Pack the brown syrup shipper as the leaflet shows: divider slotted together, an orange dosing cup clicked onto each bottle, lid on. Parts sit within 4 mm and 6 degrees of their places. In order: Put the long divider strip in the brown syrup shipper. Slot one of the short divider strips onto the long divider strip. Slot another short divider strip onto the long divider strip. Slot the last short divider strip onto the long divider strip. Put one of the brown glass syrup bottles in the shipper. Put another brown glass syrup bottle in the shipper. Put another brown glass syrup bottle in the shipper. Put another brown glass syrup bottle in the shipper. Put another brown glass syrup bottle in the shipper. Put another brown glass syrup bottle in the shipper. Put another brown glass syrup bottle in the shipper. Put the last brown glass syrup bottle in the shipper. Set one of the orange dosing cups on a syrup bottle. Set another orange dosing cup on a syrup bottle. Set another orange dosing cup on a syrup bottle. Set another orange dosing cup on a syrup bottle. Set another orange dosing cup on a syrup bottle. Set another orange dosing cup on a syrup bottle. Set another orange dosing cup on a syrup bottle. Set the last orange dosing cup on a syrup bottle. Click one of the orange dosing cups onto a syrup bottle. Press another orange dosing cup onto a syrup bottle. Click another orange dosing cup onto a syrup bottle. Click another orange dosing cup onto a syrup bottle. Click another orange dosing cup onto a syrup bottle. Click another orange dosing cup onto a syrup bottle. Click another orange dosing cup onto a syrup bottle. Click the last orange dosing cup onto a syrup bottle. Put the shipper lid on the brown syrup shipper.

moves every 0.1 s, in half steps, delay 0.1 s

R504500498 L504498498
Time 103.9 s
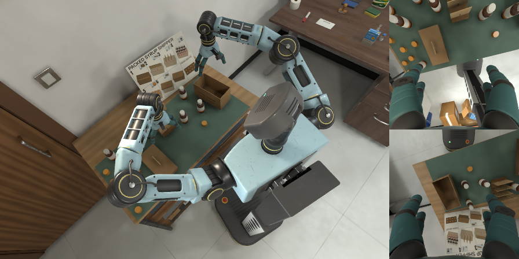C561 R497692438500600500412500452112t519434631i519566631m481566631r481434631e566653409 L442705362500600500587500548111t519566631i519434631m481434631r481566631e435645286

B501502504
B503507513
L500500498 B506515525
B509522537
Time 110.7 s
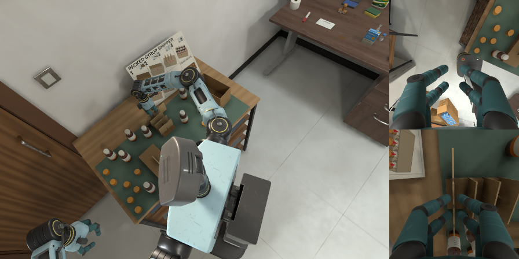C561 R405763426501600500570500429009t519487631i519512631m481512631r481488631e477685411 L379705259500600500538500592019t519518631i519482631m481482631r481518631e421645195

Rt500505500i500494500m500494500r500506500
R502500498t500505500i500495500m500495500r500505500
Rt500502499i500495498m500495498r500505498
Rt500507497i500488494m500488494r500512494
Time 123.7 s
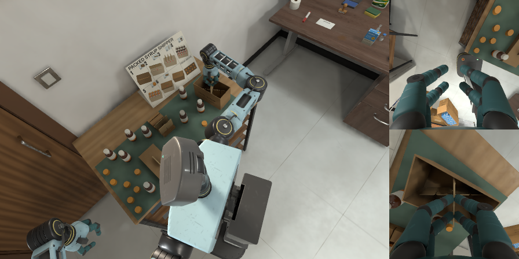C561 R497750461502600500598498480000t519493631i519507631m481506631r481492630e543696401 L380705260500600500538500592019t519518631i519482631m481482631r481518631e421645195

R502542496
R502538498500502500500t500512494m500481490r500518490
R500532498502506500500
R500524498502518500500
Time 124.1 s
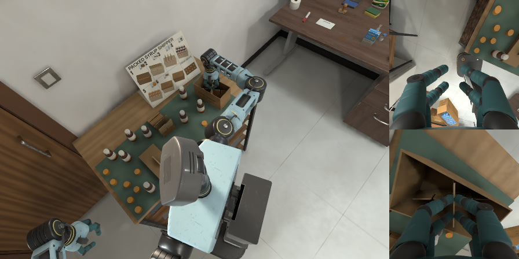C561 R497757461503600500598497479000t519493631i519507631m481506631r481492630e543697401 L380705260500600500538500592019t519518631i519482631m481482631r481518631e421645195

R498518498502528502500
R500510498500538502500
R500504498500542500500e498506500
R500500498500544500500
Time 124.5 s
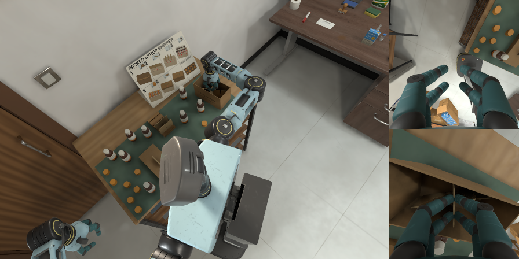C561 R497760461502600500591498459000t519493631i519507631m481506631r481492630e543697401 L380705260500600500538500592019t519518631i519482631m481482631r481518631e421645195

R500500498500544500500
R500498496500544500500
R502498496500544500500
R502498498500544500500
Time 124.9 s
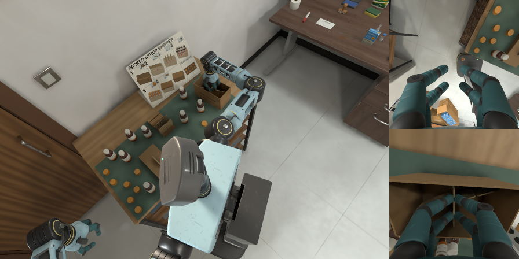C561 R497760461502600499576498436000t519493631i519507631m481506631r481492630e542697401 L380705260500600500538500592019t519518631i519482631m481482631r481518631e421645195

R500498498500542500500e498506500
R500498498500536500500
R500498498500530500500
R500498498502522500500
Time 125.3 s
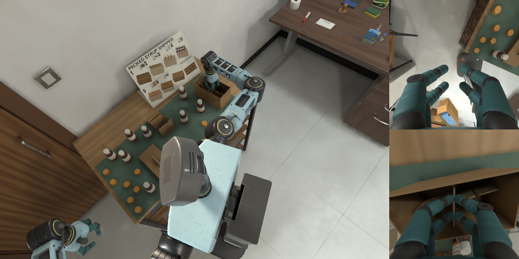C561 R497760461502600498561498421000t519493631i519507631m481506631r481492630e542698401 L380705260500600500538500592019t519518631i519482631m481482631r481518631e421645195

R500498498502516500500
R500498498500510500500
R500498498500504502500
R500498498500494502500
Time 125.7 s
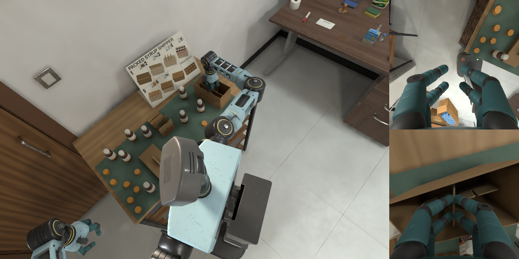C561 R496760461501600498553498415000t519493631i519507631m481506631r481492630e542698401 L380705260500600500538500592019t519518631i519482631m481482631r481518631e421645195

R502500496500484500500
R502502496500476500500
R500504498500470500500
R500506498500466500500
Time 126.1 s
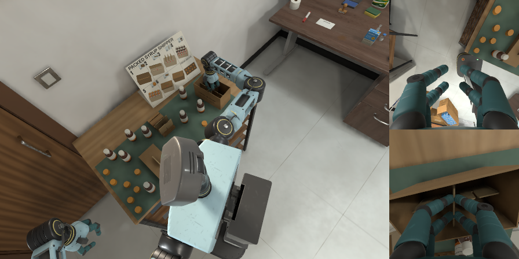C561 R496761461501600499563498423000t519493631i519507631m481506631r481492630e542697401 L380705260500600500538500592019t519518631i519482631m481482631r481518631e421645195

R502510498500468500500
R502512498502472500500e498506502
R500512498502478500500
R500514496
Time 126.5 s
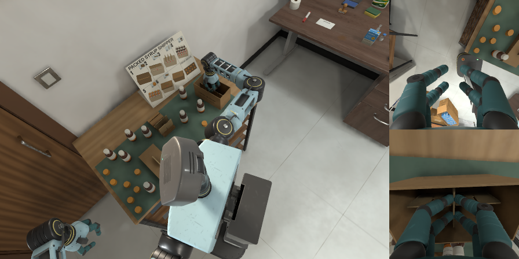C561 R496763461502600499575498434000t519493631i519507631m481506631r481492630e542697401 L380705260500600500538500592019t519518631i519482631m481482631r481518631e421645195

R502516496500494500500
hold
hold
hold
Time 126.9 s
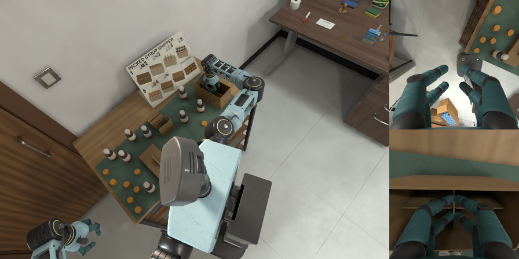C561 R497765461502600499578498437000t519493631i519507631m481506631r481492630e542698401 L380705260500600500538500592019t519518631i519482631m481482631r481518631e421645195

hold
Rt500506498i500490496m500490496r500509496
Rt500501500i500501500m500501500r500501500
Rt500498500i500502500m500502500r500498500
Rt500496500i500504500m500504500r500496500
Ri500503499
hold
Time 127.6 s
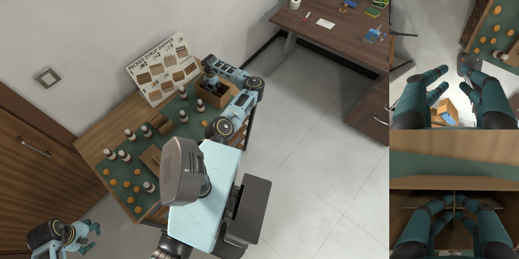C561 R497765461502600499578498437004t519490631i519510631m481509632r481490631e542698401 L380705260500600500538500592019t519518631i519482631m481482631r481518631e421645195

Rt500498500m500503500r500499500
Ri500501500m500503499
R500484498
R500460498
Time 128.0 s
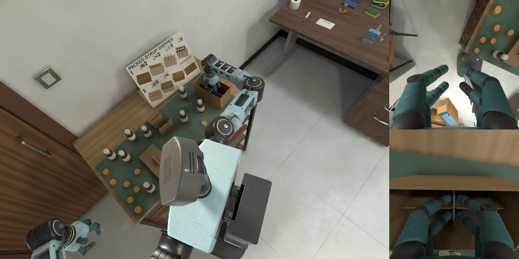C561 R497765461502600499578498437008t519488631i519512631m481512631r481488631e542698401 L380705260500600500538500592019t519518631i519482631m481482631r481518631e421645195

R500430496
R499408494e504498497
R480406479t500495500i500505500m500504500r500495500e502498498
R453418458502502502500e498500502
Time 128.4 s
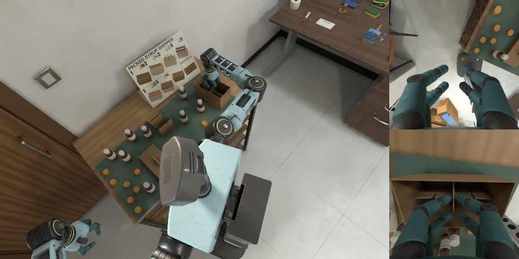C561 R496753460501600500578499437008t519488631i519512631m481513631r481488631e543697401 L380705260500600500538500592019t519518631i519482631m481482631r481518631e421645195

R425440437502504502500e491500507
R410460425
R403480418500504500500
R399492415500504502500
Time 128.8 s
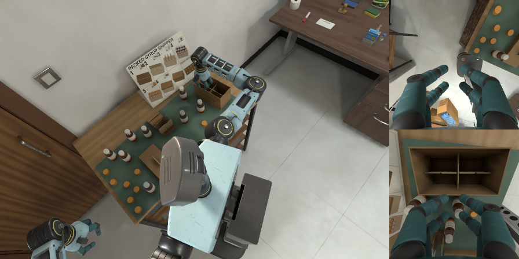C561 R481742448501600501576500436018t519483631i519517631m481517631r481483631e541696402 L379705260500600500538500592019t519518631i519482631m481482631r481518631e421645195

R400500413498506502500
R400504413
R399508415498504502500
R399512415498504502500
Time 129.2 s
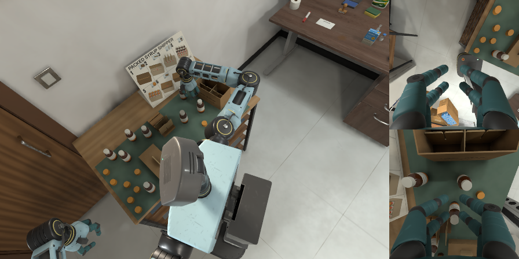C561 R462743433501600501574500433018t519483631i519517631m481517631r481483631e534692407 L380705260500600500538500592019t519518631i519482631m481482631r481518631e421645195

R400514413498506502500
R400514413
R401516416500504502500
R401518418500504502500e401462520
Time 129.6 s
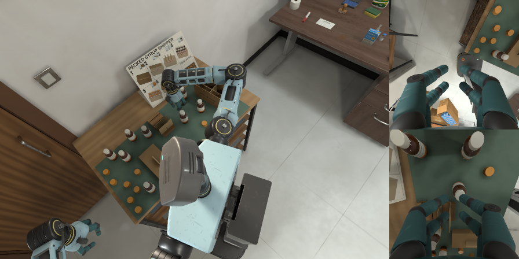C561 R444746419501600501573500431018t519483631i519517631m481517631r481483631e520685413 L379705260500600500538500592019t519518631i519482631m481482631r481518631e421645195

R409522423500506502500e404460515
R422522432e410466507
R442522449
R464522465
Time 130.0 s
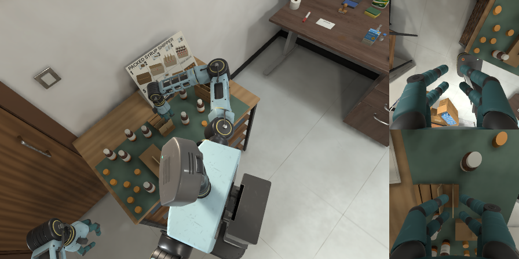C561 R430749408501600501571500429018t519483631i519517631m481517631r481483631e506680415 L379705259500600500538500592019t519518631i519482631m481482631r481518631e421645195

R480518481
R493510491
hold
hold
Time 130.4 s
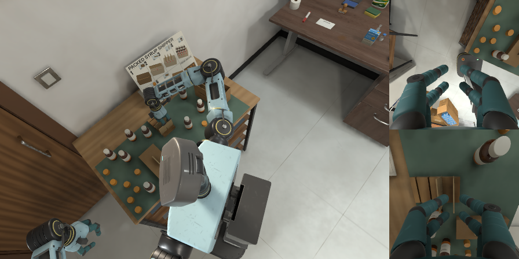C561 R426752405501600501571500429018t519483631i519517631m481517631r481483631e500679415 L379705259500600500538500592019t519518631i519482631m481482631r481518631e421645195

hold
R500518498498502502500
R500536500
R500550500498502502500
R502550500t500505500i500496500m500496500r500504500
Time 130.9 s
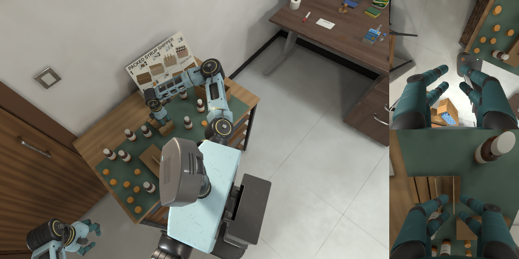C561 R426755405500600500570500429018t519483631i519517631m481517631r481483631e499680416 L379705259500600500538500592019t519518631i519482631m481482631r481518631e421645195

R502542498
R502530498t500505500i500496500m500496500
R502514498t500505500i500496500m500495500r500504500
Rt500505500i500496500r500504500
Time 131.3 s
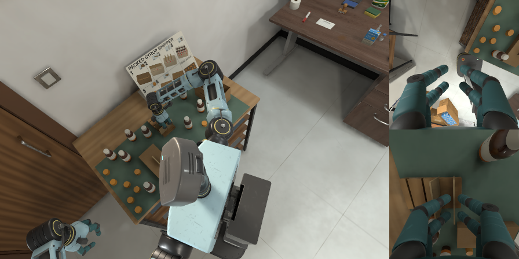C561 R426764405500600500570500428009t519488631i519513631m481513631r481487631e497682416 L379705259500600500538500592019t519518631i519482631m481482631r481518631e421645195

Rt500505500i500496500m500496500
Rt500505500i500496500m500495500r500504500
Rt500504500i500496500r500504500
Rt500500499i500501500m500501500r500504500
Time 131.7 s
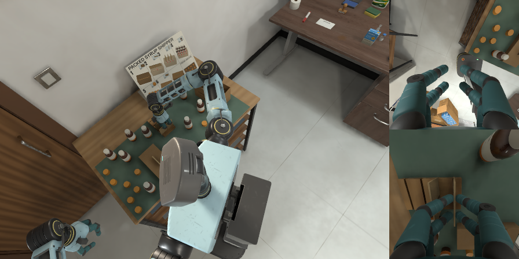C561 R426764405500600500570500428001t519492631i519510631m481509631r481490631e497682416 L379705259500600500538500592019t519518631i519482631m481482631r481518631e421645195

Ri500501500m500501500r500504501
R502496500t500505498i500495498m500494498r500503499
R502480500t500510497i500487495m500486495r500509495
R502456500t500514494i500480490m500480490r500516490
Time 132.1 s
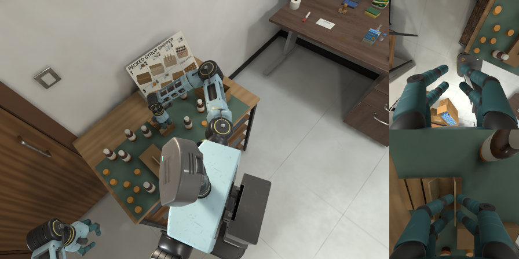C561 R426764405499600500570500428001t519493631i519510631m481510632r481493631e497682416 L379705259500600500538500592019t519518631i519482631m481482631r481518631e421645195

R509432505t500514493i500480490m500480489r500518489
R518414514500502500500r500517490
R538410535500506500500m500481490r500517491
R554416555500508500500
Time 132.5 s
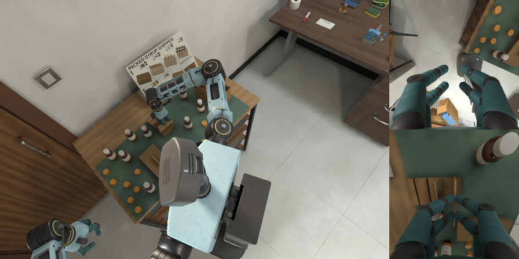C561 R427753406499600500570501428000t519495631i519508631m481507631r481494630e502681416 L379705259500600500538500592019t519518631i519482631m481482631r481518631e421645195

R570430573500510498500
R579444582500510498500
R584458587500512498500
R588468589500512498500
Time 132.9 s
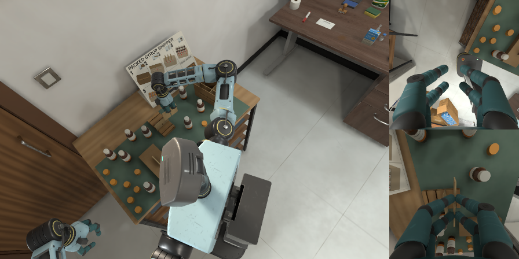C561 R438740417498600500566501424000t519495631i519508631m481507631r481494630e516684414 L380705259500600500538500592019t519518631i519482631m481482631r481518631e421646195

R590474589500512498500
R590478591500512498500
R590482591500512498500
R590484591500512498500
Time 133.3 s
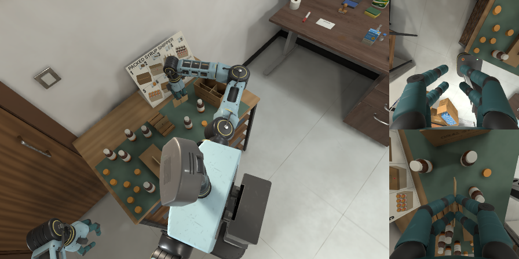C561 R456734436498600499559500419000t519495631i519508631m481507631r481494630e529690410 L380705259500600500538500592019t519518631i519482631m481482631r481518631e421645195

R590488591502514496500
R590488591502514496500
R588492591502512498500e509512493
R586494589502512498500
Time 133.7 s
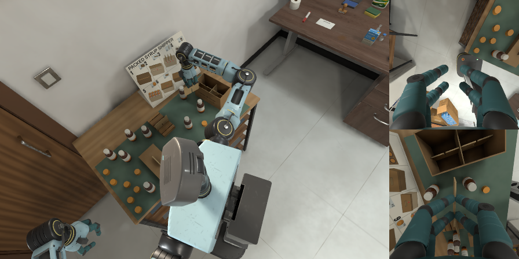C561 R470732450499600499553500415000t519495631i519508631m481507631r481494630e532691408 L380705260500600500538500592019t519518631i519482631m481482631r481518631e421645195

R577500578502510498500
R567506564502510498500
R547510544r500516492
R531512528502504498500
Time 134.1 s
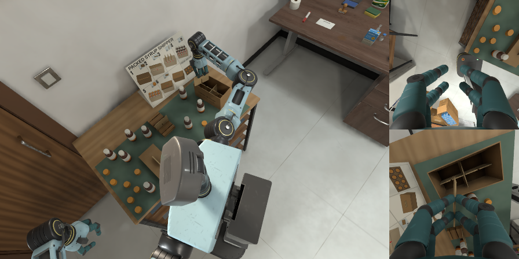C561 R484732465499600498547499412000t519495631i519508631m481507631r481494630e533692408 L380705260500600500538500592019t519518631i519482631m481482631r481518631e421645195

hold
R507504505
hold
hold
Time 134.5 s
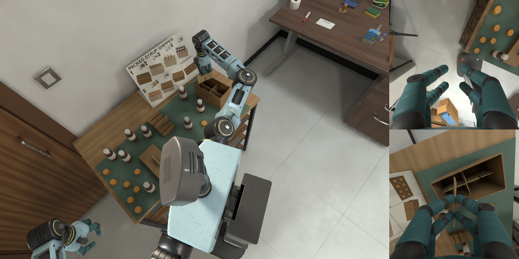C561 R487734469499600499546499411000t519495631i519508631m481507631r481494630e533692408 L380705260500600500538500592019t519518631i519482631m481482631r481518631e421645195

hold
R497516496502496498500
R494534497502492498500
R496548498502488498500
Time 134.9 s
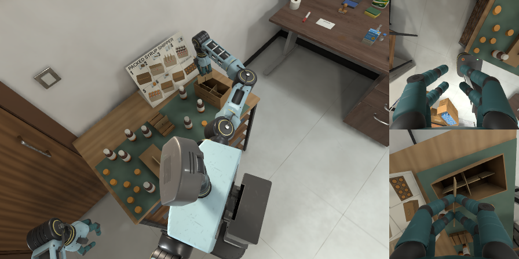C561 R487736469500600500547500412000t519495631i519508631m481507631r481494630e533692408 L380705260500600500538500592019t519518631i519482631m481482631r481518631e421645195

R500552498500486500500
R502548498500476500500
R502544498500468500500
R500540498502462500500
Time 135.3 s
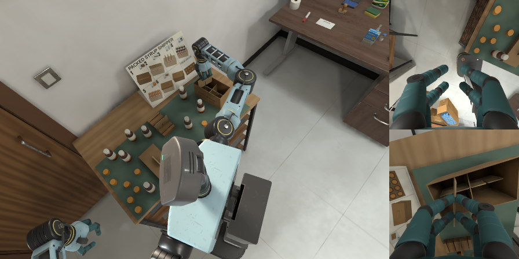C561 R487746469501600499557499418000t519495631i519508631m481507631r481494630e533692408 L380705260500600500538500592019t519518631i519482631m481482631r481518631e421645195

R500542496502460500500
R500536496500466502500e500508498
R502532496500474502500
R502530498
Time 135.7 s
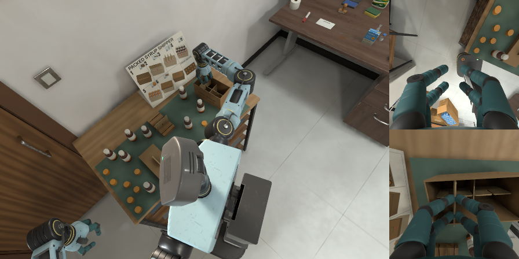C561 R487753469501600500574499433000t519495631i519508631m481507631r481494630e533692408 L380705260500600500538500592019t519518631i519482631m481482631r481518631e421645195

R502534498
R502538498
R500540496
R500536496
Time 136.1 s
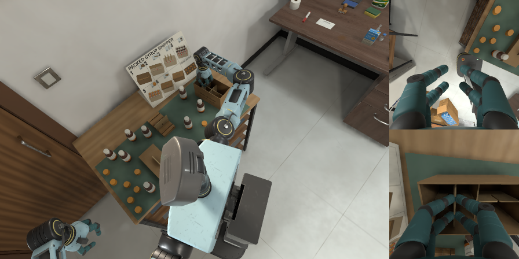C561 R487760469500600500577499436000t519495631i519508631m481507631r481494630e532692408 L380705260500600500538500592019t519518631i519482631m481482631r481518631e421645195

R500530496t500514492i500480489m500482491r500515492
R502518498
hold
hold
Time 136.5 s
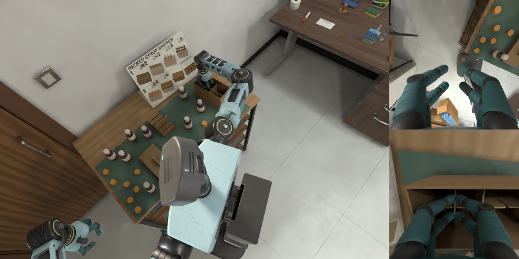C561 R487765469500600500577500436000t519495630i519509631m481507631r481494630e531692409 L380705260500600500538500592019t519518631i519482631m481482631r481518631e421645195

hold
R502498496t500507497i500489495m500491496r500508497
Rt500501500i500501500m500499500r500499500
Rt500498500i500502500m500502500r500498500
R502500496t500496500i500504500m500504500r500496500
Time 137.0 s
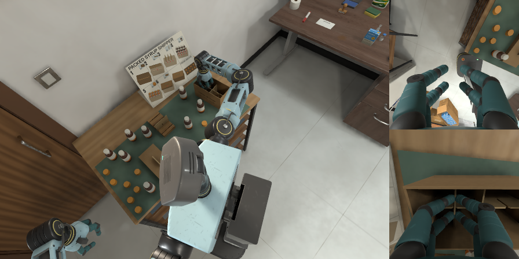C561 R487765469500600500577500436000t519494631i519510631m481508631r481492631e531692409 L380705260500600500538500592019t519518631i519482631m481482631r481518631e421645195

R502500496
R502494496t500497500m500503500
R502472498t500497500i500500499
R500444498t500497500i500499500r500499500
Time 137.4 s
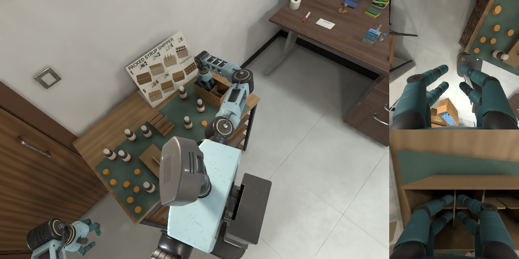C561 R487765468500600500577500436006t519491631i519513631m481511631r481489631e532692408 L380705260500600500538500592019t519518631i519482631m481482631r481518631e421645195

R498418496r500499500
R493404489t500494500i500504500m500505500r500494500
R470410468i500505500
R442426447500502498500
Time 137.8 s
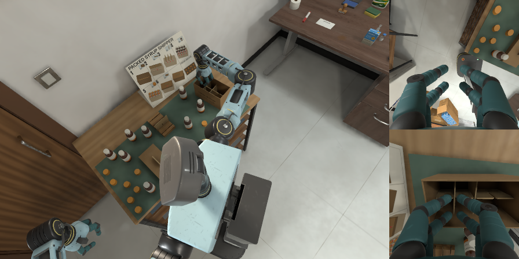C561 R487753468500600500577500436009t519487631i519513631m481513631r481488631e534692407 L380705260500600500538500592019t519518631i519482631m481482631r481518631e421645195

R418452428
R407472420500504500500
R401486416498504500500
R402496414498504502500
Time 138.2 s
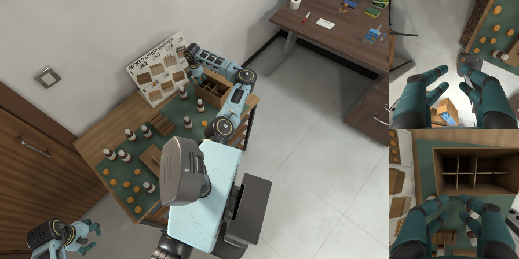C561 R472742456500600502575501434018t519483631i519517631m481517631r481483631e531690409 L379705260500600500538500592019t519518631i519482631m481482631r481518631e421645195

R402502412498504502500
R402508412498504502500
R402510412498504500500
R402512414498504502500
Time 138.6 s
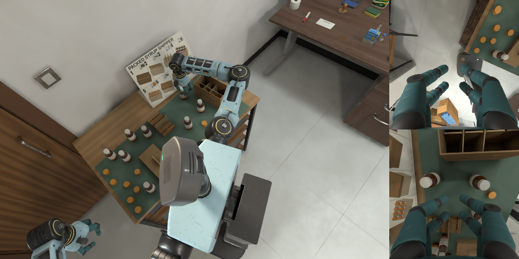C561 R456743443500600501574500433018t519483631i519517631m481517631r481483631e526687411 L380705260500600500538500592019t519518631i519482631m481482631r481518631e421645195

R402514414498504502500
R404516414498504502500e418470514 Le500500498
R406518414500504502500
R409518419500504502500
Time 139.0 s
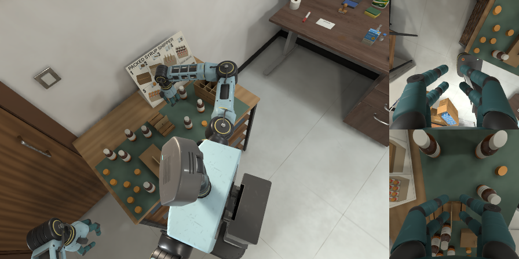C561 R436746426501600501572500431018t519483631i519517631m481517631r481483631e509682415 L379705260500600500538500592019t519518631i519482631m481482631r481518631e421645195

R418522426500504502500
R433524440
R453524456498502502500
R473522473
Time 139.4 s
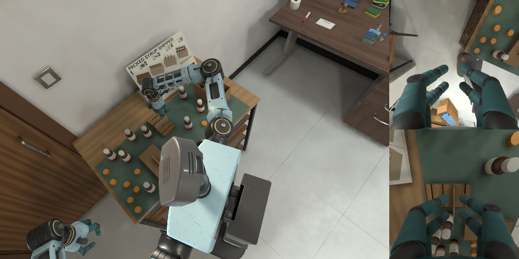C561 R421750415501600501571500429018t519483631i519517631m481517631r481483631e495679415 L379705259500600500538500592019t519518631i519482631m481482631r481518631e421645195

R488514486
hold
hold
hold
